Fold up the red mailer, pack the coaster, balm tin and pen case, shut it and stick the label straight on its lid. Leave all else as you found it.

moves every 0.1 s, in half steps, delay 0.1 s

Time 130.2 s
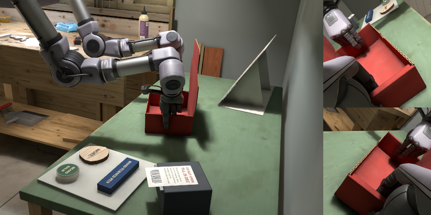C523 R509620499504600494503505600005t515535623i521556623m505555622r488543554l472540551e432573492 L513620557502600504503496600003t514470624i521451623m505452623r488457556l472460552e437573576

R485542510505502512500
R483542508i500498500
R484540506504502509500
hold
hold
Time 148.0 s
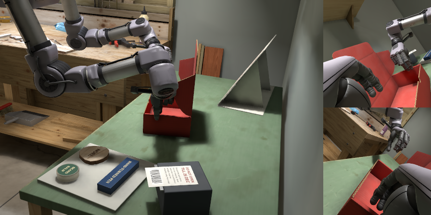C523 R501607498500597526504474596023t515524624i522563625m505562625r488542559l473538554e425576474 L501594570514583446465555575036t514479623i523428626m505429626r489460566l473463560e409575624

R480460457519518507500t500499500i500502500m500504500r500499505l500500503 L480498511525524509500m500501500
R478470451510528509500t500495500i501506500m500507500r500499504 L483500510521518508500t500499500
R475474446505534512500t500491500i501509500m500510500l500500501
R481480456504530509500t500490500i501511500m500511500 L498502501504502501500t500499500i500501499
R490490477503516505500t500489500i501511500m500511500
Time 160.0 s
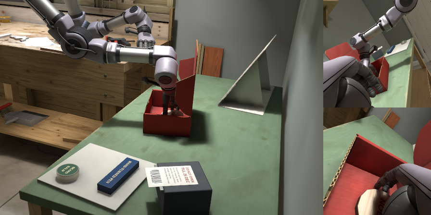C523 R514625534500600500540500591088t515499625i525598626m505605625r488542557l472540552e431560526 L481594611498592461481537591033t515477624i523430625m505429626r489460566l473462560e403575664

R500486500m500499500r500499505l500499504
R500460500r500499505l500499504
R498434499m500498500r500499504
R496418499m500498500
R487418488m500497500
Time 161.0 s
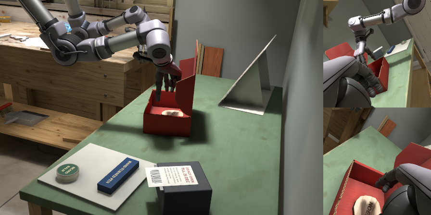C523 R504601522501600500540500591094t515493624i525601626m505601625r489540566l473538559e419568517 L481594611498592461481538591033t515477624i523430625m505429626r489460566l473462560e403575664

R437492411t500503500i500497500m500497500
R441494412501504502500t500504500i500496500m500495500
R444496408503512503500t500504500i500496500m500495500
R446498407506516502500t500504500i500497500m500495500
R448500407508518502500t500504500i500497500m500496500
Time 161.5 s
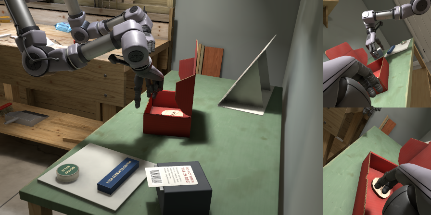C523 R489599501500600501544499590085t515497625i525597626m505597625r489540566l473538559e406570497 L481594611498592461481538591033t515477624i523430625m505429626r489460566l473462560e403575664

R449500406507520504500t500503500i500497500m500497500
R450500408505520503500t500502500i500499500
R448500407506520502500t500508501i500497500m500495500r500500498l500500499
R448500407508518502500t500501500i500499500m500499500r500499500l500500501
R449500406508518502500t500504500i500499500m500498500r500500499l500499500
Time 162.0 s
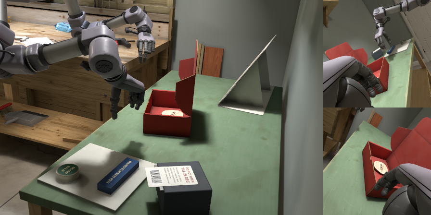C523 R473599474498600507561495579072t515504625i525592626m505590625r489540565l473538559e382557465 L481594611498592461481538591033t515477624i523430625m505429626r489460566l473462560e403575664

R450502408506518502500t500497499m500502500r500500501l500500501
R446504409504518501500
R446508415504514501500
R446512423
R446518430t500499500
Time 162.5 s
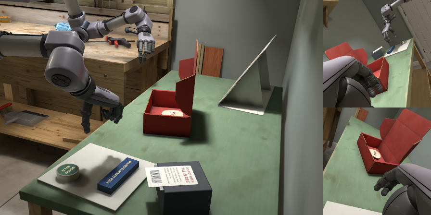C523 R459600450498599512571493570075t515502624i525592626m505592625r489540566l473538560e369538450 L481594611498592461481538591033t515477624i523430625m505429626r489460566l473462560e403575664

R448520432
R447520434
R445518434499500502500
R458514447
R480508476
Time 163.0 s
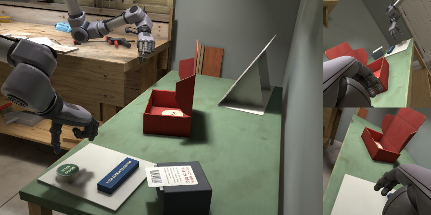C523 R445605432498599512572493569076t515501624i525592626m505592625r489540566l473538560e366531446 L481594611498592461481538591033t515477624i523430625m505429626r489460566l473462560e403575664

hold
hold
hold
R502530501
R502558499
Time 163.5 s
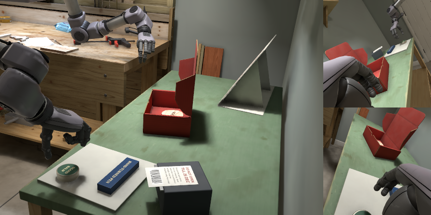C523 R443606431498599512571493570076t515501624i525592626m505592625r489540566l473538560e367533447 L481594611498592461481538591033t515477624i523430625m505429626r489460566l473462560e403575664

R501568502
R501558502
R502548501
R499538502
R500520500
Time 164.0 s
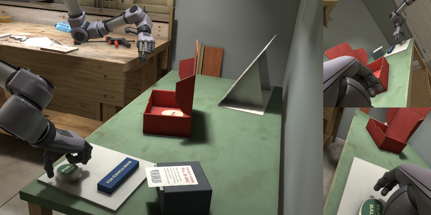C523 R444622431498599513572493570076t515501624i525592626m505592625r489540566l473538560e374546454 L481594611498592462481537591033t515477624i523430625m505429626r489460566l473462560e403576664

hold
hold
Rt499502500m500498500
Rt499506500i500497500m500495500
Rm500495500
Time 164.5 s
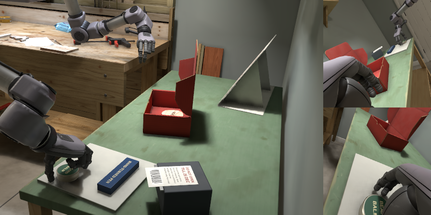C523 R444623431497599512572494570075t516502624i525592626m505591625r489540566l473538560e374546455 L481594611498592461481538591033t515477624i523430625m505429626r489460566l473462560e403575664

Rt500506500i500497499m500495500
Rt500506500i500497499m500495500
Rt500506500i500496500m500495500
Rt500506500i499494500m500495500
Rt500506500i499494500m500495500
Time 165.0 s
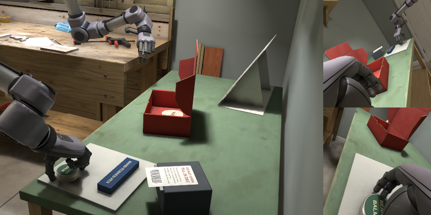C523 R444623431497599512572494570062t515507624i524586625m505583625r489540566l473538560e374546455 L481594611498592461481538591033t515477624i523430625m505429626r489460566l473462560e403575664

Rt500506500i500495500m500495500
Rt500506500i500495500m500495500
Ri500495500m500499500
Rt500501500i500495500
Ri500495500
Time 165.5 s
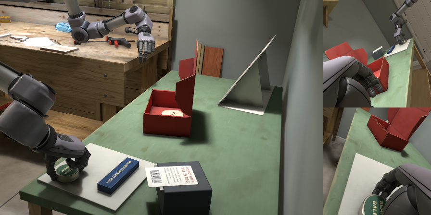C523 R444623431497599512572494570052t515510624i523577625m505579626r489540566l473538560e374546455 L481594611498592461481538591033t515477624i523430625m505429626r489460566l473462560e403575664

Rt500504500i500499500m500498499
Rt501512500i500497500m500495499r500500498l500500498
Rt501518498i500495499m500492498r500500497
Rt501520498i499493499m500492498r500500497l500500497
Rt501520498i499491499m500490498r500500497
Rr500500497l500500498
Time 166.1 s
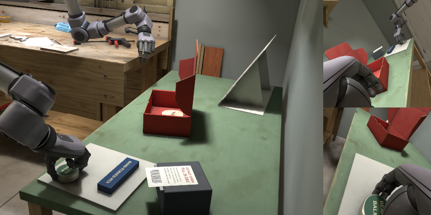C523 R444623431497599512572494570049t515512624i523576625m505578625r489540563l473538557e374546455 L481594611498592461481538591033t515477624i523430625m505429626r489460566l473462560e403575664

Rr500500497l500500498
Rr500500497l500500498
R499498502
R501476502r500501498l500501498
R507450506
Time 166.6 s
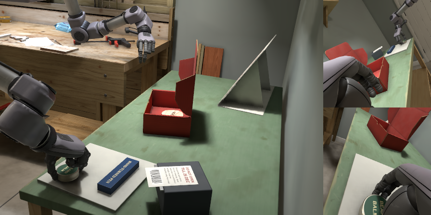C523 R444623431497599512572493570049t515512624i523575626m505577625r489540558l473538554e374546455 L481594611498592462481537591033t515477624i523430625m505429626r489460566l473462560e403576664

R518432519
R531430539r500501499l500501498
R541436555
R549440563502502499500
R556458569502504499500r500501499l500501499
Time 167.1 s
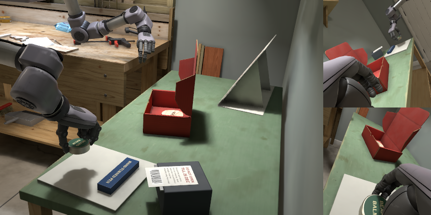C523 R453604442498599512572493569049t515512625i523575626m505577625r488542557l472540551e368536449 L481594611498592461481538591033t515477624i523430625m505429626r489460566l473462560e403575664

R561476574500504500500
R563488581500504500500
R567490584501504498500
R566490580501506498500
R565490582500506500500
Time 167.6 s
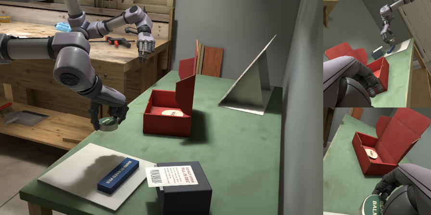C523 R468600461498599512574493567049t515512625i523575626m505577625r488543556l472540551e373548456 L481594611498592462481537591033t515477624i523430625m505429626r489460566l473462560e403576664

R565492582500506500500
R567492582
R563492581500504500500
R562492585500506500500
R557496588
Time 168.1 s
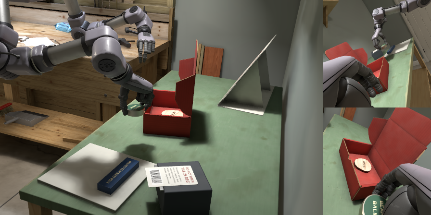C523 R485598482499599513578493563049t515512625i523575626m505577625r488543556l472541551e390565476 L481594611498592462481537591033t515477624i523430625m505429626r489460566l473462560e403576664

R553500589500504500500
R549504588500504500500
R547508587498504499500
R548516575
R549526559500502500500
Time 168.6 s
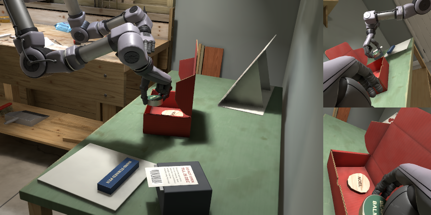C523 R501600508499599513580493560049t515512625i523575626m505577625r488543556l472541551e408572506 L481594611498592462481537591033t515477624i523430625m505429626r489460566l473462560e403576664

R544538539
R533550525499502498500
R516558510
R503564503
R501566498500500500500
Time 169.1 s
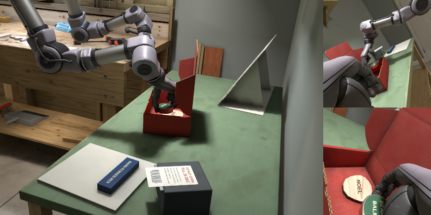C523 R508612514499599513581493559049t515512625i523575626m505577625r488543556l472541551e414571514 L481594611498592462481537591033t515477624i523430625m505429626r489460566l473462560e403576664

R500558500
R500548500
R500534500
R500518500
hold
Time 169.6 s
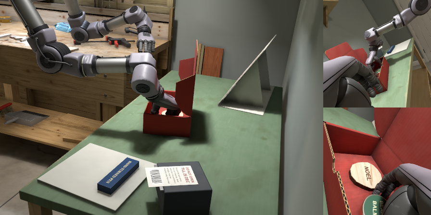C523 R508625514499599513581493559049t515512625i523575626m505577625r488543556l472541551e414571514 L481594611498592461481537591033t515477624i523430625m505429626r489460566l473462560e403575664

hold
Rt501514499i500493499m500493499
Rt500505500i500498500m500498500
Rt500499500i500501500m500500499
Rm500500499
Rt500499500i500501500m500501500
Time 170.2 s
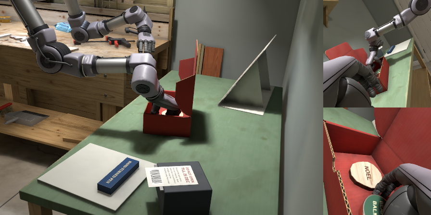C523 R508625514499599513581493559051t515511625i523577626m505579626r488543556l472540551e414571514 L481594611498592461481537591033t515477624i523430625m505429626r489460566l473462560e403575664

Rt500499500
Rt500497500i500503500m500503500
Rt500494500i501507500m500506500r500499503l500499502
Rr500498506l501498505
Rt500495500m500503500r500498506l501497505
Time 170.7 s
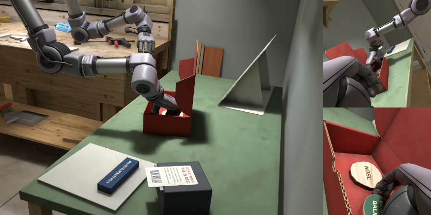C523 R508625514499599512581493559057t515509625i524581626m505582625r488542557l472540551e414571514 L481594611498592461481537591033t515477624i523430625m505429626r489460566l473462560e403575664

R498496499r500499506l500498505
R498474499l500500504
R500446500t500501500r500500503l500500503
R498424499t500504500
R491416495
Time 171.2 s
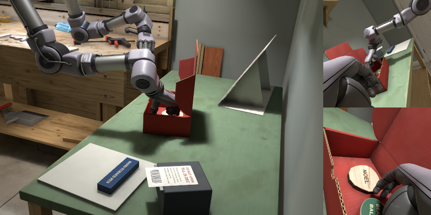C523 R508617514500599512581493559065t515505625i524585626m505585626r489540565l473538559e413571514 L481594611498592461481538591033t515477624i523430625m505429626r489460566l473462560e403575664

R476424483
R459440466m500499500
R441458449
R434476437502504501500t500498500i500503500m500502500
R445488436504512501500
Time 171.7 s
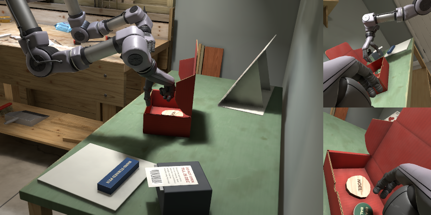C523 R499601507500599512581493559061t515508625i524585626m505585626r489540566l473537559e406573506 L481594611498592461481538591033t515477624i523430625m505429626r489460566l473462560e403575664

R460494440506520502500
R476498444506528500500
R484500444508532500500
R488500445508536500500
R490500445506536500500
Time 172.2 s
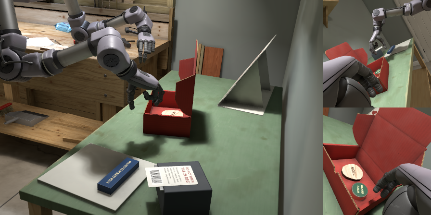C523 R489599490503598517592490538066t515506625i524587626m505587625r489540566l473537559e388572487 L481594611498592461481538591033t515477624i523430625m505429626r489460566l473462560e403575664

R487502447506536500500
R487500447506536500500
R487500447506536500500
R489502447507534498500
R490502445507534498500
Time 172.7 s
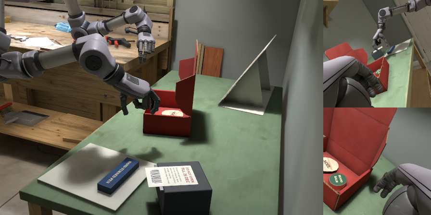C523 R487599477509597521599489508066t515506625i524587626m505587625r489540566l473537559e380569479 L481594611498592461481538591033t515477624i523430625m505429626r489460566l473462560e403575664

R487500447506536500500
R487500447506536500500
R489502447506536500500
R489502447506536500500
R487502447506534500500
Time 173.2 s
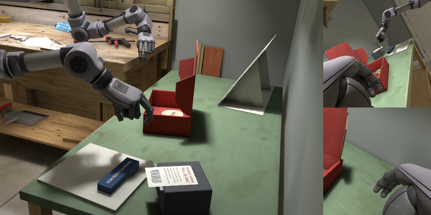C523 R484599463517596523596489474066t515506625i524587626m505587625r489540566l473537559e372564472 L481594611498592461481538591033t515477624i523430625m505429626r489460566l473462560e403575664

R486506443506528500500
R487510434504520499500
R486516428
R486522422500504500500
R484524419
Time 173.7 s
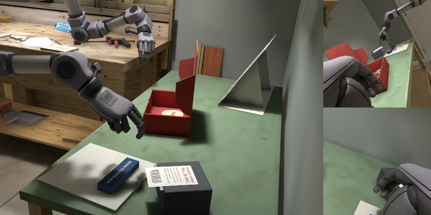C523 R480602444523594524588490453066t515506625i524587626m505587625r489540566l473537559e368556464 L481594611498592461481538591033t515477624i523430625m505429626r489460566l473462560e403575664

R485522426
R489514449
hold
hold
hold
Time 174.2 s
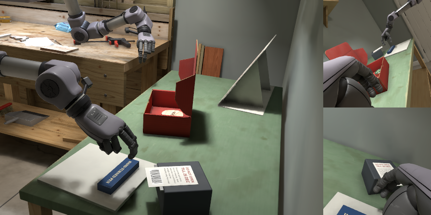C523 R477605431523594523588490453066t515506625i524587626m505587625r489540566l473537559e368553460 L481594611498592461481537591033t515477624i523430625m505429626r489460566l473462560e403575664

R502530499
R503560497
R504568501
R502558499
R501546498498500499500
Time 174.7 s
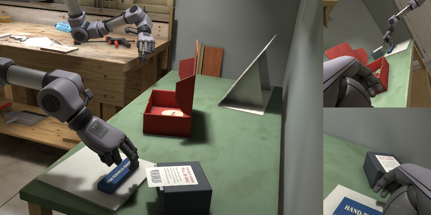C523 R478617431523594524588490453066t515506625i524587626m505587625r489540566l473537559e374559466 L481594611498592462481537591033t515477624i523430625m505429626r489460566l473462560e403576664

R500536500
R500520500
hold
R500504500
Rm500498500
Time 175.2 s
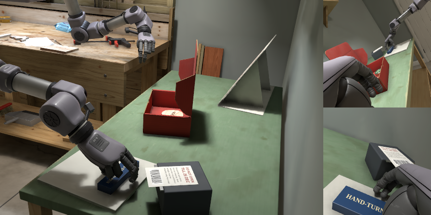C523 R478623430523595523588490453067t515505625i524587626m505587625r489540566l473537559e376561469 L481594611498592461481538591033t515477624i523430625m505429626r489460566l473462560e403575664

Rt500505500i500497500m500495500
hold
Ri500497500m500495500
Rt499505500i500497500m500495500
Ri500496500m500495500
Rt499505500i500496500m500495500
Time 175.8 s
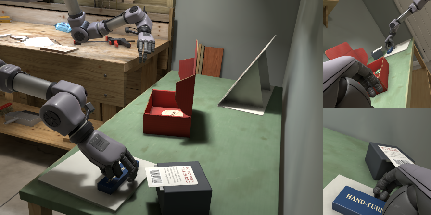C523 R478623430523595523588490453060t516507624i524584626m505580626r489540566l473537559e376561469 L481594611498592461481538591033t515477624i523430625m505429626r489460566l473462560e403575664

Rt499505500i500496500m500494500
Rt500505500i500495500m500495500
Rt500505500i499495500m500494500
Rt500505500i499494500m500494500
Rt499505500i499494500m500494500
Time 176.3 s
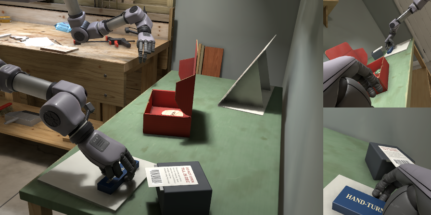C523 R478623430523595523588490453047t516511624i523576626m505571626r489540566l473537559e376561469 L481594611498592461481538591033t515477624i523430625m505429626r489460566l473462560e403575664

Rt499505500i499493500m500494500
Rt499506500i499493500m500494500
Rt499501500i499493500m500499500
Ri499493499m500500499
Rt500503500i500497499m500497499
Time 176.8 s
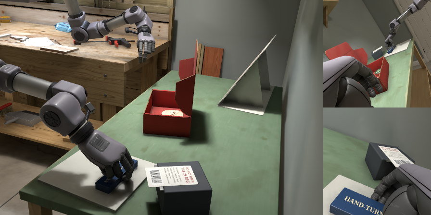C523 R478623430523595523588490453038t515513625i522566626m505566626r489540566l473537559e376561469 L481594611498592461481538591033t515477624i523430625m505429626r489460566l473462560e403575664

Rt500510499i500496499m500494498r500500499l500500499
Rt500517498i499493498m500491497r500500497l500500498
Rt501522496i499491497m500490496l500500497
Rr500500497
Ri499491498r500500497l500500498
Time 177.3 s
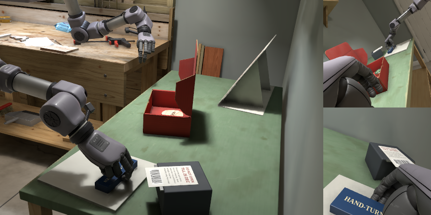C523 R478623430523595523588490453035t516515624i522564625m505564625r489540563l473537557e376561469 L481594611498592461481538591033t515477624i523430625m505429626r489460566l473462560e403575664

Rl500500498
Rr500500497l500500498
hold
R499498502i499490497r500501497l500501498
R499474504
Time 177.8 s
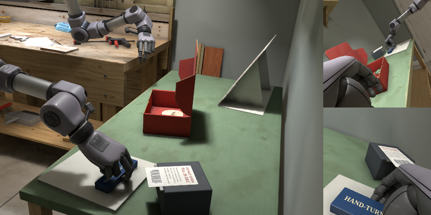C523 R478623431523595523588490453034t515515624i522564626m505564625r488541558l473538554e376561469 L481594611498592461481538591033t515477624i523430625m505429626r489460566l473462560e403576664

R500446508
R504428524t501518497i499491497m500491497r500501499l500501498
R509426544500498500500t501520497i499490497m500490497r500501499
R512434563500494500500r500501499l500501499
R515442574500486500500i499491497r500501499l500501499
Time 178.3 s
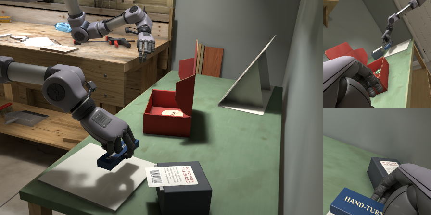C523 R480606439523595523588490454034t515515624i522564626m505564626r488542556l472539551e369557465 L481594611498592461481538591033t515477624i523430625m505429626r489460566l473462560e403575664

R517462585502476501500
R519478590502468501500
R522486597502462501500
R522490597502462501500
R520490596500462500500
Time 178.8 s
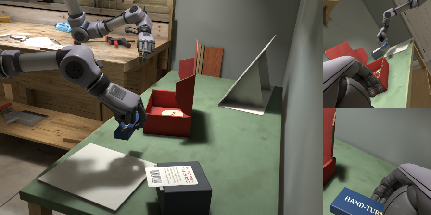C523 R484600464515595528598490480034t515515624i522564625m505564626r488543556l472540550e373563470 L481594611498592462481537591033t515477624i523430625m505429626r489460566l473462560e403576664

R521488599501462498500
R523490599502464501500
R527492594502468501500
R532494596500472500500
R539498595500478500500
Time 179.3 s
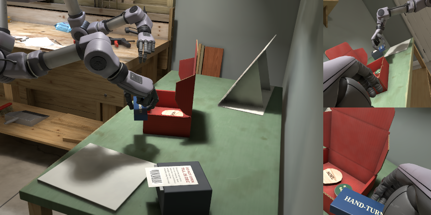C523 R490597487507595532599490509034t515515624i522564625m505564626r488543556l472540550e383570483 L481594611498592462481537591033t515477624i523430625m505429626r489460566l473462560e403576664

R544500599502482501500t501519497i499492498m500491497
R546502597500484500500t501515498i500494498m500493497
R546502597500486500500t501516498i499493498
R546502597500486500500
R547506589500486500500t502518497i499492498m500492497
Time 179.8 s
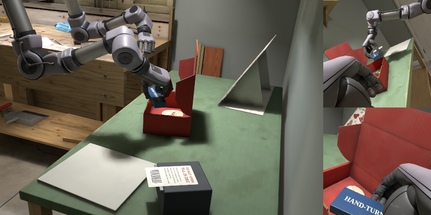C523 R502598514502594533596490525035t515514624i522564625m505564626r488543556l472540550e401576508 L481594611498592462481537591033t515477624i523430625m505429626r489460566l473462560e403576664

R548514577500488500500t502520497i499491498m500491497
R550528561500490500500t502518497i499492498m500492497
R545540541498492499500t501520497i499491498m500491497
R529552522500494500500i499490497m500490496
R516560510500498500500
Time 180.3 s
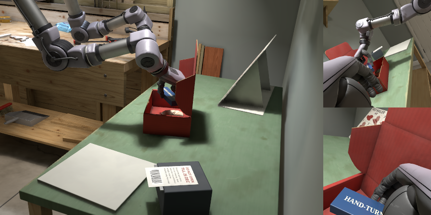C523 R514605531498595532593490535035t515515624i522564626m505564626r488543556l472540550e415571524 L481594611498592462481537591033t515477624i523430625m505429626r489460566l473462560e403576664

R506564502
R500562500i499491497
R499552498
R499536498
R501518498
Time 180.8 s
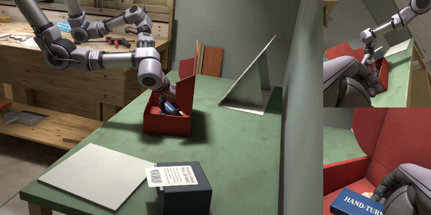C523 R515620531498594533593490535034t515515624i522564626m505564626r488543556l472540550e417570524 L481594611498592462481537591033t515477624i523430625m505429626r489460566l473462560e403576664

Rt501515498i500493498m500494498
Rt500517498m500493498
Rt500519497i499492498
R500500500t500521496i499490497m500491497
hold
hold
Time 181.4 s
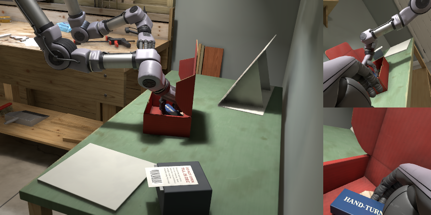C523 R516621531498595532593490535034t516515624i522565626m505564626r488543556l472540550e417570524 L481594611498592461481537591033t515477624i523430625m505429626r489460566l473462560e403576664

hold
R500500500
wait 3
Rt500519497i499491497m500491497
Rt500509499i500495499m500496499
Rt501500500i500501500m500499500
Rt500499500m500501500
Ri500501500
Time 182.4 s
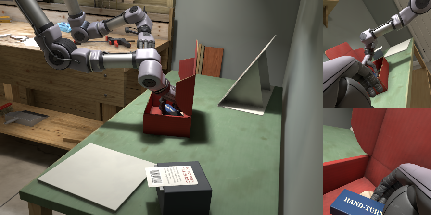C523 R516620531498595532593490535037t516513624i522566626m505565626r488543556l472540550e417570524 L481594611498592461481537591033t515477624i523430625m505429626r489460566l473462560e403575664

Rt499500500i500501500m500501500
Rt500499500i500501500m500501500
Rt500496500i501505500m500506500r500499501l500500501
Rt500493499i501511499m500512499r500499505l500499504
Rt500496500i501512500m500512500r500499505l500499504
Rt499500500i501508500m500508500r500499505l500499505
Rt500503500m500503500r500499505l500499504
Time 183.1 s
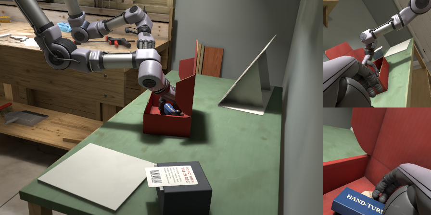C523 R516621531498595532593490535055t515507624i523577625m505577626r488542560l473539554e417570524 L481594611498592461481537591033t515477624i523430625m505429626r489460566l473462560e403575664

Rt500504500r500499505l500499504
R498488499t500503500r500499503l500499503
R496468499t500503501
R496448501t500503500
R494432500t500501500i500499500m500499500
